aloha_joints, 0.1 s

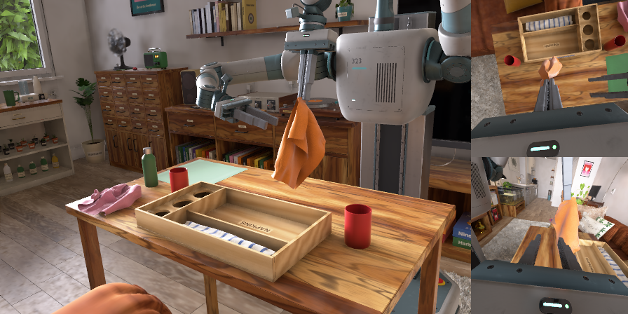R joints 72 77 -82 121 -24 45 -84, 459 -192 219, 0 97 -26, 100 0 0, 45. L joints 147 3 -123 110 127 -54 82, 502 -43 311, 26 0 -97, 0 -100 0, 2. Torso joints 603. Base. Camera 1415 495 460, -73 -63 -28, -64 77 -6
[2.566, 0.058, -2.150, 1.925, 2.223, -0.948, 1.429, 0.02, 1.250, 1.342, -1.436, 2.112, -0.412, 0.792, -1.470, 0.35, 0.603, 0.000, 0.000, 0.000]

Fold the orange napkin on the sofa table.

[2.567, 0.057, -2.151, 1.925, 2.223, -0.949, 1.430, 0.00, 1.250, 1.342, -1.436, 2.112, -0.412, 0.792, -1.470, 0.35, 0.603, 0.000, 0.000, 0.000]
